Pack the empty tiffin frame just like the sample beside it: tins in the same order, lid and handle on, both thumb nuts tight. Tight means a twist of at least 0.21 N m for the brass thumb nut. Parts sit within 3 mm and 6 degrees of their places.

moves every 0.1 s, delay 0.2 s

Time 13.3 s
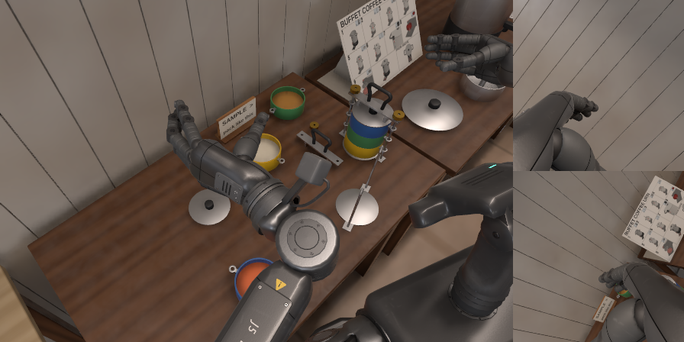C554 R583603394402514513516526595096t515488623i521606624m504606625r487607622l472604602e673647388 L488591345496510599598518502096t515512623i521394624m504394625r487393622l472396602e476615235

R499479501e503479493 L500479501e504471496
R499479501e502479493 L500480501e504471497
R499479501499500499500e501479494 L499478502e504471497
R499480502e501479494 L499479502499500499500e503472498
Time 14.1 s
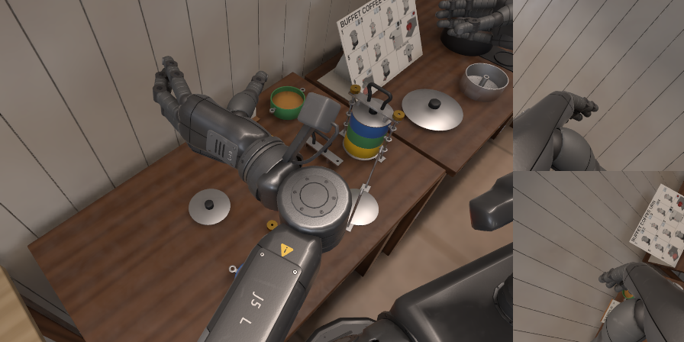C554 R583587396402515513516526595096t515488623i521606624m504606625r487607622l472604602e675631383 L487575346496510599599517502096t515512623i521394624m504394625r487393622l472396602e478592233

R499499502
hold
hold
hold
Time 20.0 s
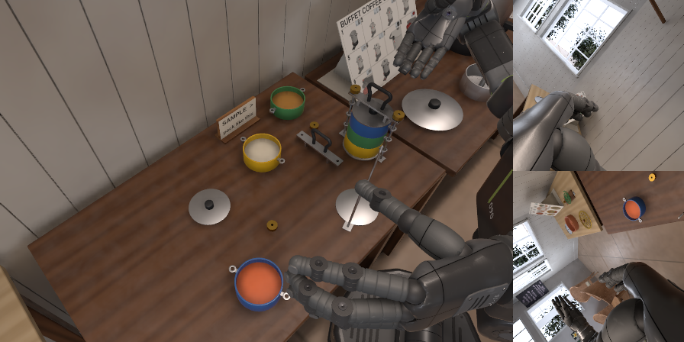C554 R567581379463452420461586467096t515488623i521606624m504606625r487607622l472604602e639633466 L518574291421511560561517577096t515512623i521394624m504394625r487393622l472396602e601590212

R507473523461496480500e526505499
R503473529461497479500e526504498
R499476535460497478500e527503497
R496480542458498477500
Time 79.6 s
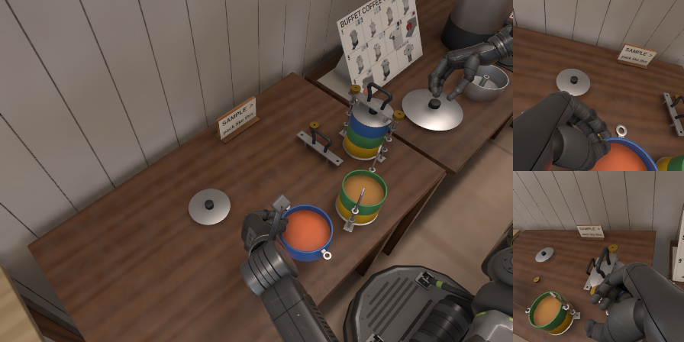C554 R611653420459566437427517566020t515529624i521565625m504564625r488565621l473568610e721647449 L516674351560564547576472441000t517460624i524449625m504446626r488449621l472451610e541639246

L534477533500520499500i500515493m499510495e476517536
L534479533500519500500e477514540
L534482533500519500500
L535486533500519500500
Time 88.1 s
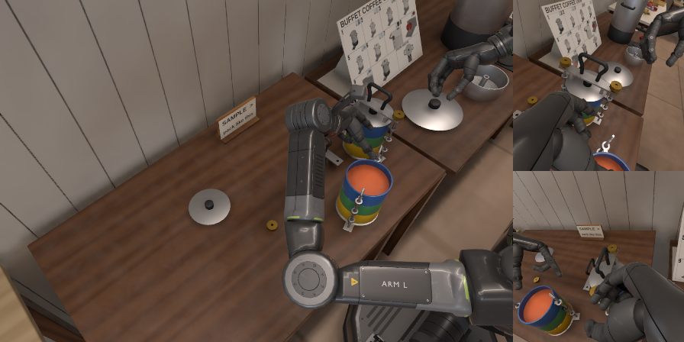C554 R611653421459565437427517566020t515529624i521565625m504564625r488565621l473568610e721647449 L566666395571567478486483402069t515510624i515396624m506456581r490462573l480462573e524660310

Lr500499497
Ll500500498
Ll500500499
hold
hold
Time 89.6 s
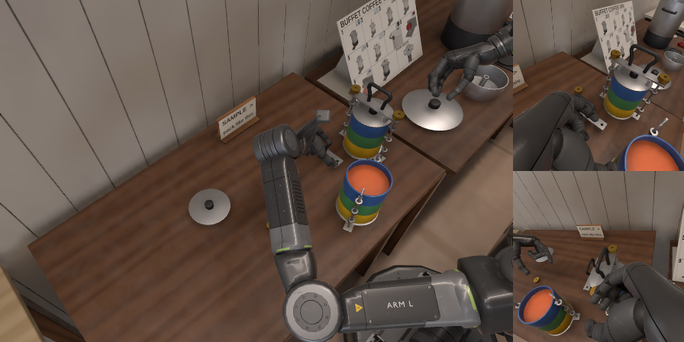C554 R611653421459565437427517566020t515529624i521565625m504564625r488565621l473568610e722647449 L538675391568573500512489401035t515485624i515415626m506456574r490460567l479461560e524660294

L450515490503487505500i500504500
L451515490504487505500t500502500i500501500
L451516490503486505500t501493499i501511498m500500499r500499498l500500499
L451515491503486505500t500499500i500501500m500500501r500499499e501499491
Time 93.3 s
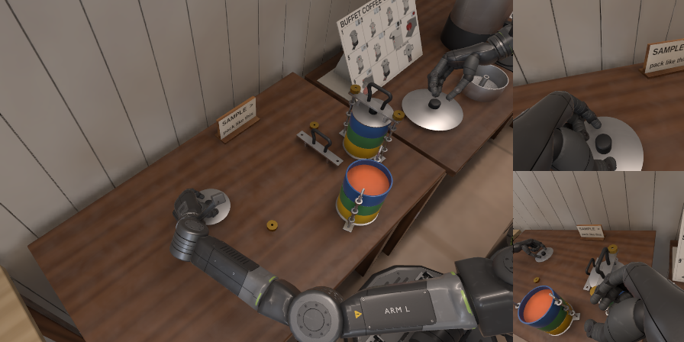C554 R611653420459565437427517566020t515529624i521565625m504564625r488565621l473568610e722647449 L466714381536581546568511428027t516482625i515424626m506456575r490460566l479461559e527671297

Lt499495500i500506500
hold
Lt499495500i500506500
Lt499495500i500506500
Lt499496500i500506500
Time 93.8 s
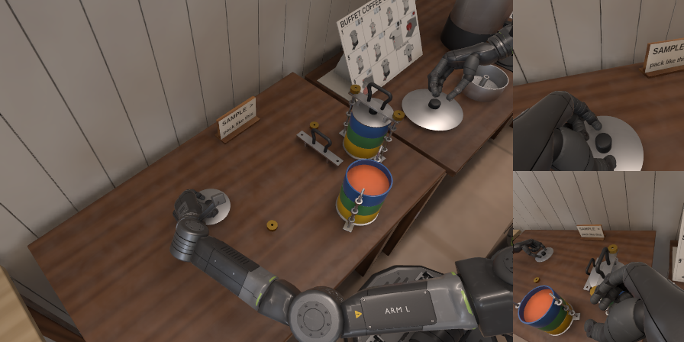C554 R611653420459565437427517566020t515529624i521565625m504564625r488565621l473568610e722647449 L466714381536581545568510428021t516479625i515429626m506456574r490460566l479461559e527671297

Lt499495500i500506500
Lt499495500i500507500
Lt499495500i500502500
Lt499495499i500501499
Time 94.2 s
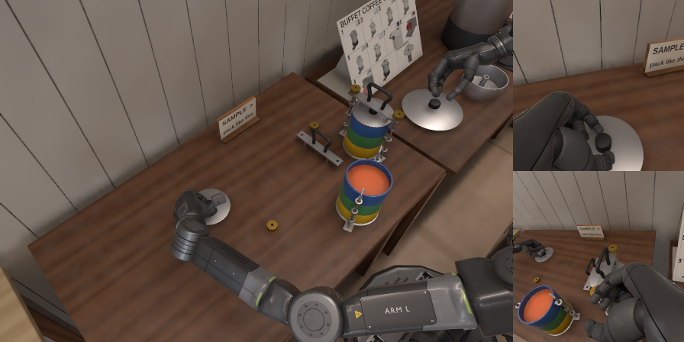C554 R611653420459565437427517566020t515529624i521565625m504564625r488565621l473568610e722647449 L466714381536581545568510428014t516474625i515435626m506456574r490460566l479461559e527671297

Li501507498
Lt500489497i502516496m500500497r500500498l500500499
Lt501482494i504523492r500500497l500500497
Li503521493m500500497l501500497
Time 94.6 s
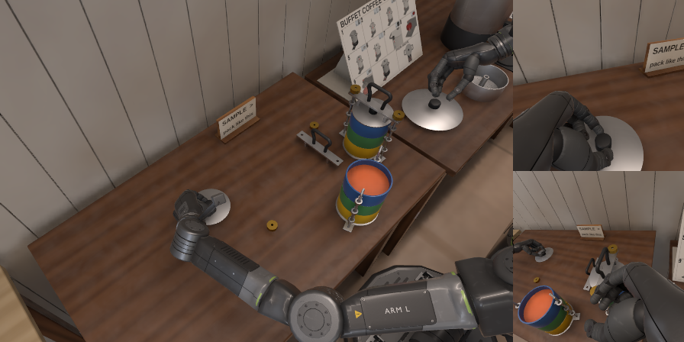C554 R611653420459565437427517566020t515529624i521565625m504564625r488565621l473568610e722647449 L466714381536581546568510428010t516471624i515437626m506456574r490460566l479461559e527671297

Lt501488497i502513496m500500497r500500497
Lt500491498i501511497m500500497r500500497l501499498
Lm500500497l500500498
Lm500500497r500500497l500500498
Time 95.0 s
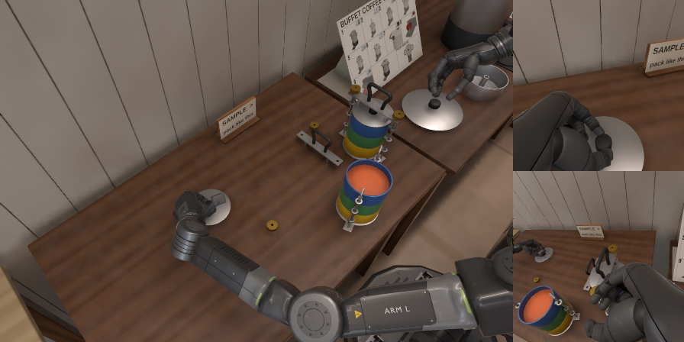C554 R611653420459565437427517566020t515529624i521565625m504564625r488565621l473568610e722647449 L466714381536581546568510428009t516471624i515438626m506456569r490460562l479460555e527671297

Lm500500497l500500498
L501495500t501490497m500500497r500499497l500499498
L501488500
L502479500m500500497r500499498l500499498e497490491
L505472499501501501500
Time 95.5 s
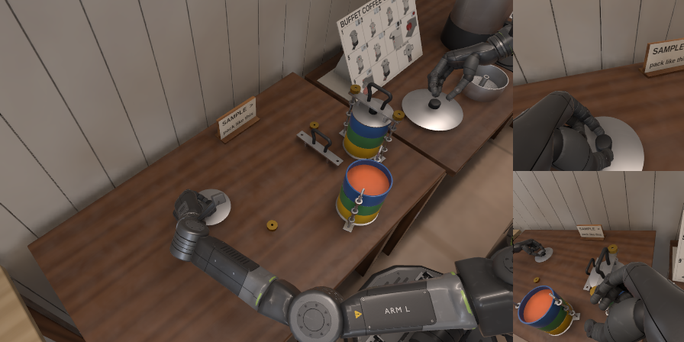C554 R611653421459565437427517566020t515529624i521565625m504564625r488565621l473568610e722647449 L466712381536581546568510428010t516472624i515438626m506456566r490459558l479459553e527670297

L512469499501502501500t501488497m500499498r499499498l500499499
L523472500500503500500t501486496i502513495
L529477500500504499500t502483496i503516495r499499499
L528483499500505499500t502481495i503517494r500499499
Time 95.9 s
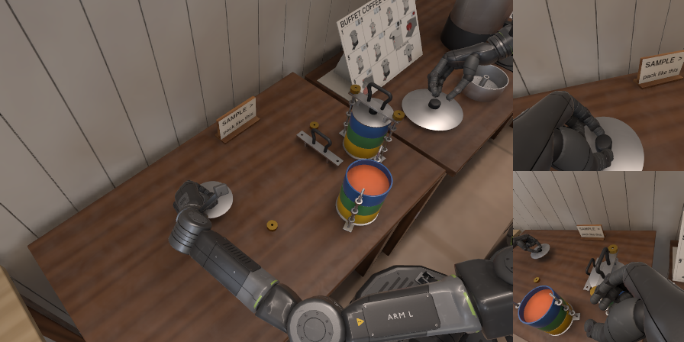C554 R611653420459565437427517566020t515529624i521565625m504564625r488565621l473568610e722647449 L471701381536582545566511426010t516472624i515439626m506455563r490458556l478458551e526666289

L522487499500504500500t502479493i503519493
L517490500500503500500t502478492i503522491
L511493500r500499500
hold
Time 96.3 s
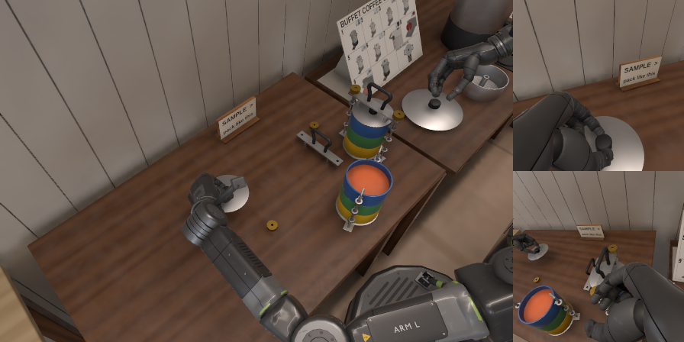C554 R611653420459565437427517566020t515529624i521565625m504564625r488565621l473568610e722647449 L480696381539582543562511423009t516471624i515438626m506455563r490457556l478458551e527665283

hold
hold
hold
L509494500500502500500
L519488500500503500500
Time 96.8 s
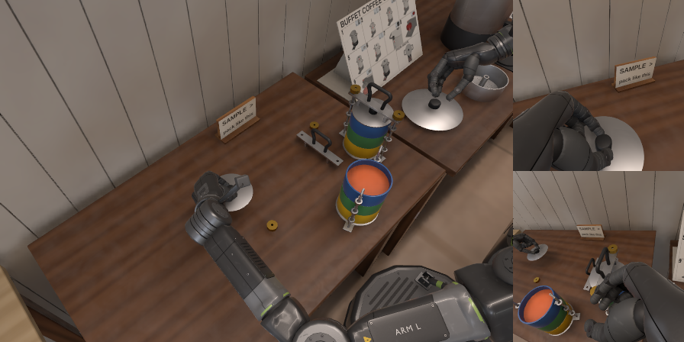C554 R611653420459565437427517566020t515529624i521565625m504564625r488565621l473568610e722647449 L481695381539581543562511422009t516471624i515439626m506455563r490457556l478458551e527665282

L532482500500505500500
L541478500500506500500
L546475500500507500500e502487481
L548474499500508500500
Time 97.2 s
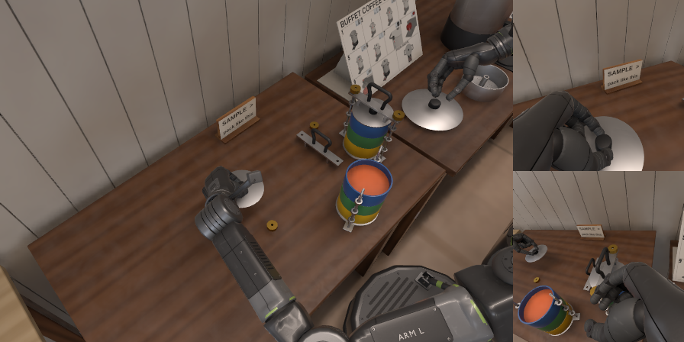C554 R611653420459565437427517566020t515529624i521565625m504564625r488565621l473568610e722647449 L493689382542582540557511418009t516471624i515439626m506455563r490457556l478458551e527662277

L550473500501508500500
L549473500501508499500
L549473501500508499500
L549473501500508500500
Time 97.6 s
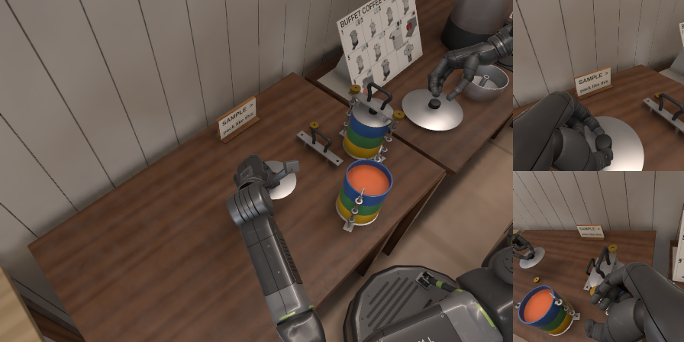C554 R611653420459565437427517566020t515529624i521565625m504564625r488565621l473568610e722647449 L513679381546581536548511413009t516471624i515439626m506455563r490457556l478458551e528657270

L549474501500508500500
L550475500500508499500
L550479500500509499500
L552482501500509499500
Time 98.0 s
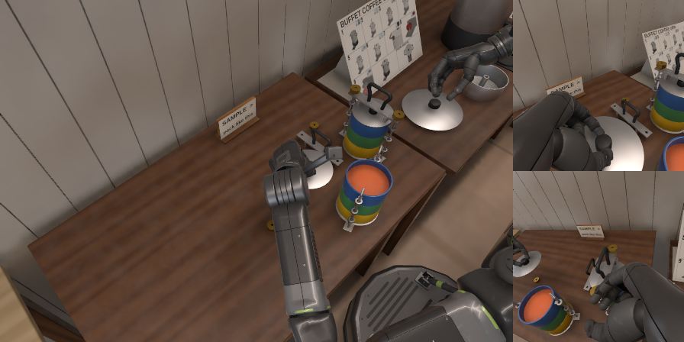C554 R611653420459565437427517566020t515529624i521565625m504564625r488565621l473568610e722647449 L534669381550581530538511408009t516471624i515439626m506455563r490457556l478458551e528655270

L552488501499509499500e496498510
L553493502499509499500e495499512
L547503502500508499500
L537512501500506500500
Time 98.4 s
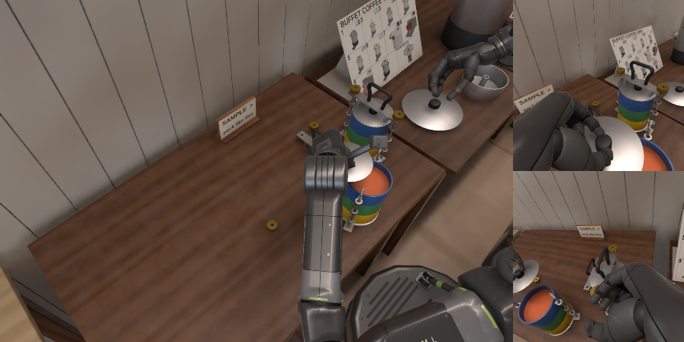C554 R611653420459565437427517566020t515529624i521565625m504564625r488565621l473568610e722647449 L556664382554581523526510404009t516471624i515439626m506455563r490457556l478458551e526654274

L522519500
L509522499
L501520499500501499500
L499515499
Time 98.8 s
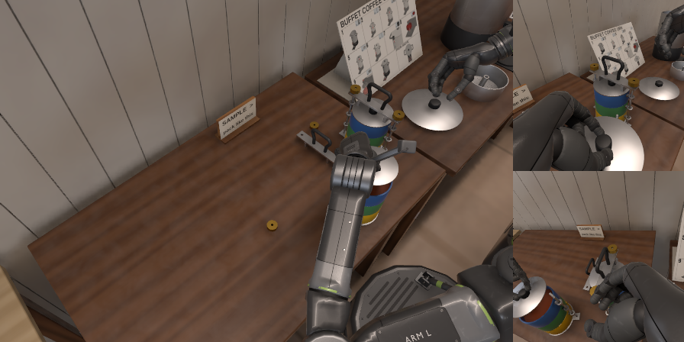C554 R611653420459565437427517566020t515529624i521565625m504564625r488565621l473568610e722647449 L567671382555581520521510403009t516471624i515439626m506455563r490457556l478458551e526657275

L500507500
L500502500
hold
hold
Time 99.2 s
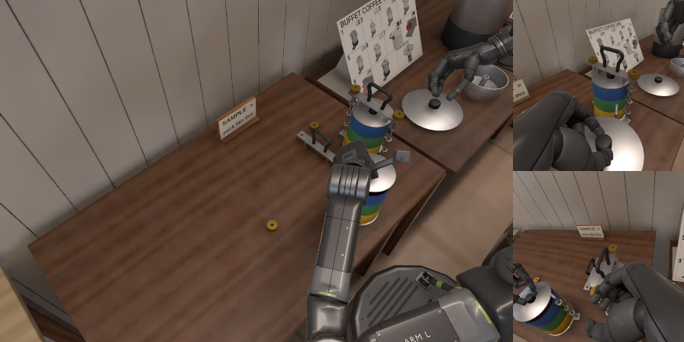C554 R611653420459565437427517566020t515529624i521565625m504564625r488565621l473568610e722647449 L566675382555581520520510403009t516471624i515439626m506455563r490457556l478458551e527658274

hold
hold
hold
L499499500
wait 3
L500502499
L500505499
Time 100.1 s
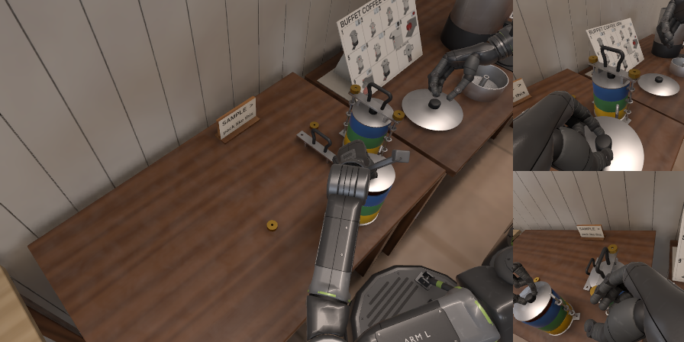C554 R611653420459565437427517566020t515529624i521565625m504564625r488565621l473568610e722647449 L566675382555581520520510403009t516471624i515439626m506455563r490457556l478458551e527658274

L500507499
L500506499
L500506498500499501500
L500506498
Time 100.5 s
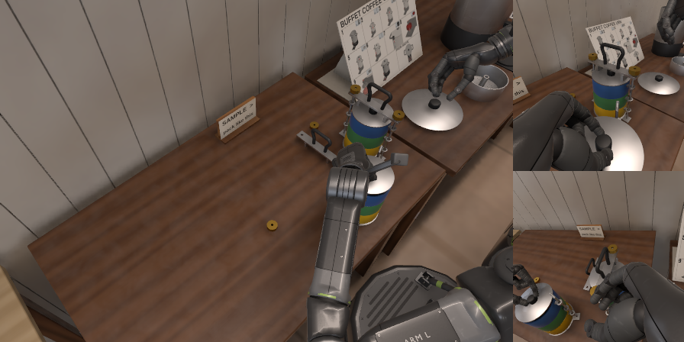C554 R611653420459565437427517566020t515529624i521565625m504564625r488565621l473568610e722647449 L566678382555581520520510403009t516471624i515439626m506455563r490457556l478458551e528659274

hold
L500500500
L500500500
hold
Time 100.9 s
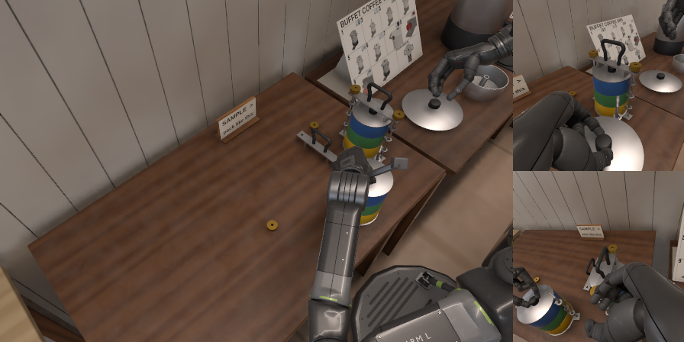C554 R611653420459565437427517566020t515529624i521565625m504564625r488565621l473568610e722647449 L566679381555581520521510403012t516473624i515437626m506455563r490457556l478458551e528660273

hold
Lt501489497i502511497
Lt499500500i500501500
Lt500501500i500499500
Lt500501500i500499500
Lt500502500i500498500
Lt500503500i500498500
Lt499509500i499490499m500502503r500502503l501502502
Lt499510500i500491499m500501504r500503504l501502503
Lt498510500m500501508r500502507l501502506
Lt497508500i500498500
Lm500500506r500501503l500501503
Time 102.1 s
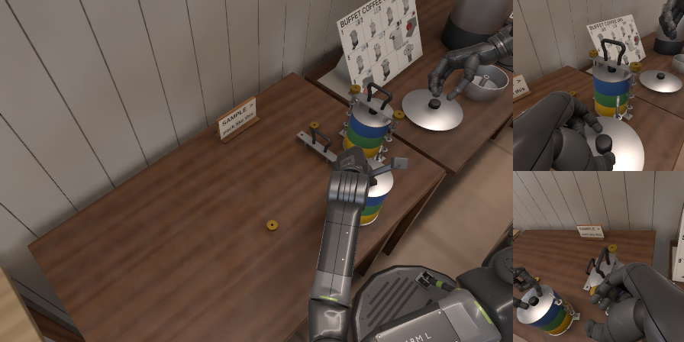C554 R611653420459565437427517566020t515529624i521565625m504564625r488565621l473568610e722647449 L566680381555581520521510403023t517480624i515428625m506456566r490459559l479460554e528660273

Lr500500502l500500502
Lr500500502l500500502
Lt497503500m500500501r500500502
L500495499r500500502
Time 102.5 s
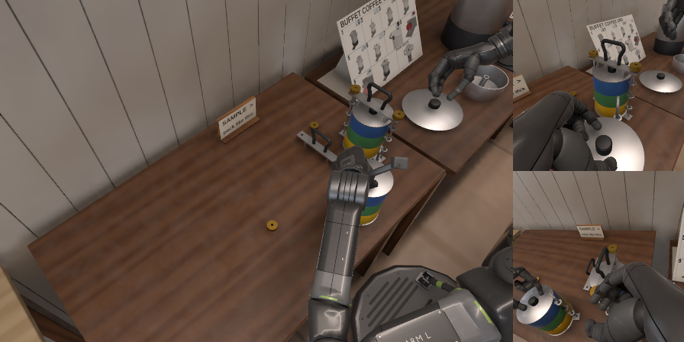C554 R611653420459565437427517566020t515529624i521565625m504564625r488565621l473568610e722647449 L566679382555581520521510403027t516483624i515427625m506457573r490460564l479461558e528660273

L500485499t496502501m500500501
L500476500t499498500
L501472500t501494500
L501474500
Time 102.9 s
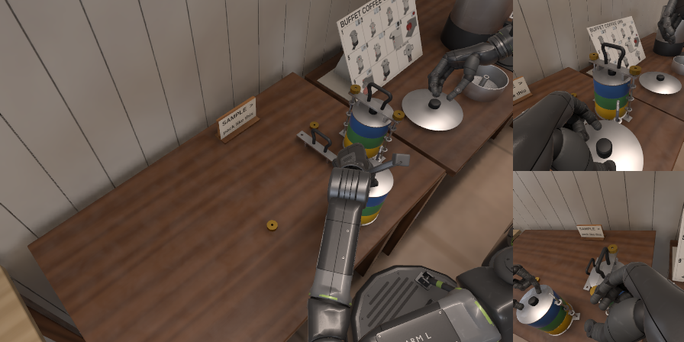C554 R611653420459565437427517566020t515529624i521565625m504564625r488565621l473568610e722647449 L566674381555581520521510403029t513485624i515427625m506457574r490460566l479461559e527658274

L500480500
L500489500
Lt501499500
hold
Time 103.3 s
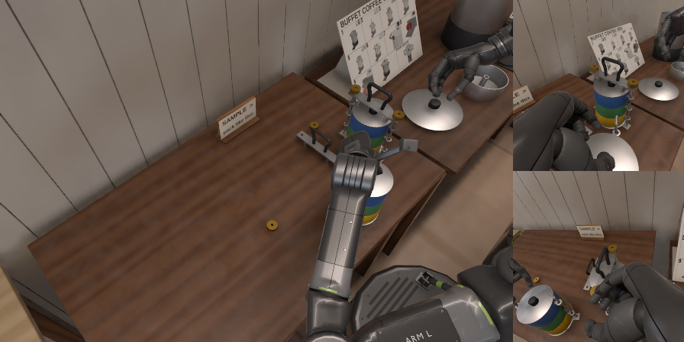C554 R611653420459565437427517566020t515529624i521565625m504564625r488565621l473568610e722647449 L566666381554581520521510403023t514480624i515427625m506457574r490460566l479461559e526656276

hold
L497493505498494498500
L495488510497487496500
L494485513496483495500
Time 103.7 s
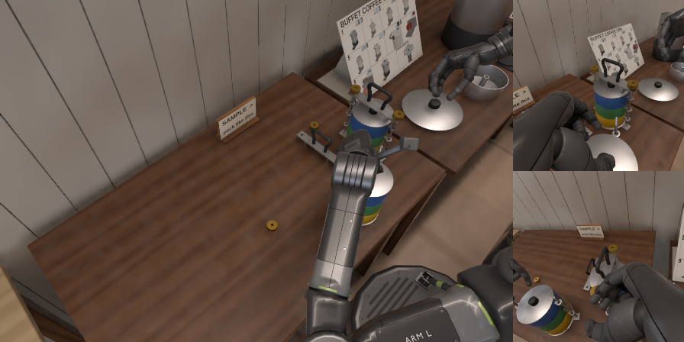C554 R611653420459565437427517566020t515529624i521565625m504564625r488565621l473568610e722647449 L566665382555581521524508403023t515479624i515427625m506457574r490460566l479461559e526656277

L494485514495482495500
L494485514495481495500
L494486514496481495500
L494488514496482496500e495490521
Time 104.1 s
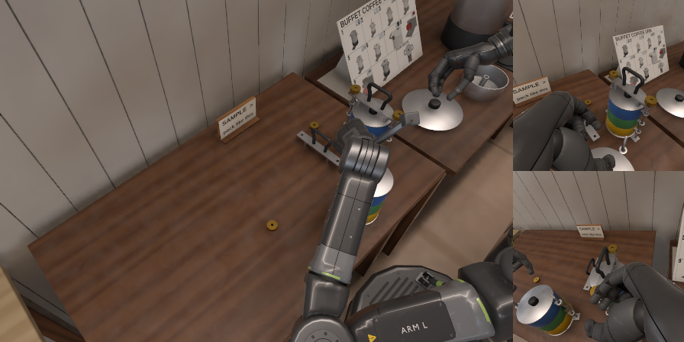C554 R611653420459565437427517566020t515529624i521565625m504564625r488565621l473568610e722647449 L563659388554579529548500412023t515479624i515427625m506457574r490460566l479461559e523653284

L494489514495482496500
L494490514495481495500
L494491514496481495500
L494492514496481495500
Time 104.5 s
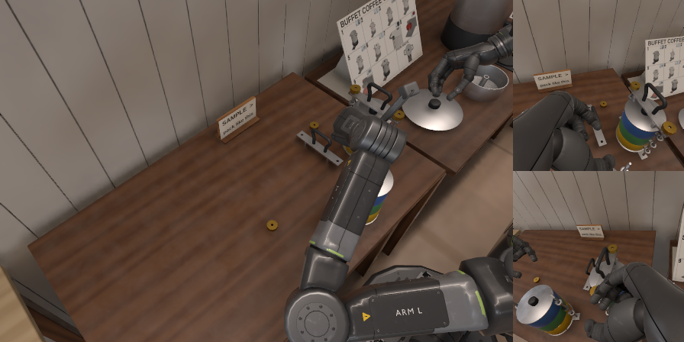C554 R611653420459565437427517566020t515529624i521565625m504564625r488565621l473568610e721647449 L560655395551577538569490428023t515479624i515427625m506457574r490460566l479461559e522649294

L494493514495482495500
L494494514495481495500
L494495514496481496500
L495496514496481496500
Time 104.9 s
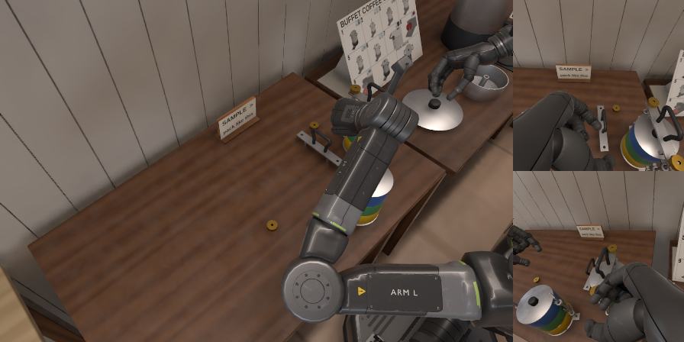C554 R611653421459565437427517566020t515529624i521565625m504564625r488565621l473568610e721647449 L557652401545577546584480450023t515479624i515427625m506457574r490460566l479461559e521646305

L495497514495482495500
L494498514495482495500
L494500514495482496500
L495502514496481496500
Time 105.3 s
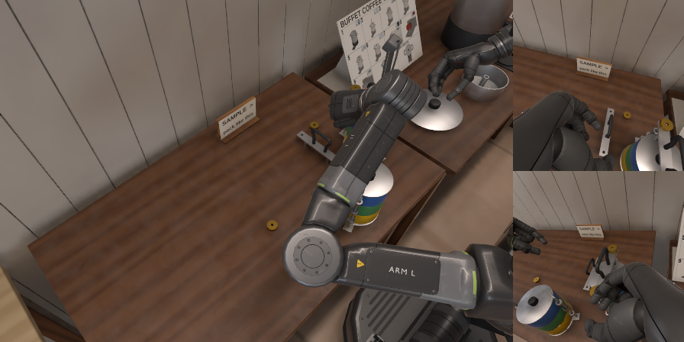C554 R611653421459565437427517566020t515529624i521565625m504564625r488565621l473568610e721647449 L555651408537577552593472476023t515479624i515427625m506457574r490460566l479461559e523642317

L495503514496481495500e507490524
L494505514495481495500e507482520
L494508514495482495500e507483518
L494512514496482496500
